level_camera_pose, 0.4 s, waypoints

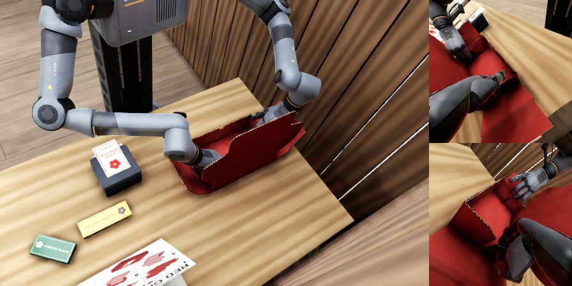R 127 1015 509, 12 96 -24, 89 0 45, 0, tips 16 34 107, 24 48 107, 6 46 62, -14 43 56. L 354 976 696, 30 93 20, 80 -36 48, 0, tips 67 -95 79, 27 -81 105, 6 -85 111, -16 -79 106. Base. Camera 1055, 12 84 52, 99 -14 0
R532754377512596476589500545000t500500500i500500500m500500500r500500500 L589744424530593520580464548000t500500500i500500500m500500500r500500500 B500500500

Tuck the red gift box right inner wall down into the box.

R532757377511597477589500545000t503518492i499487491m500499502 L589749424530593521580463547000i500499500r501500500
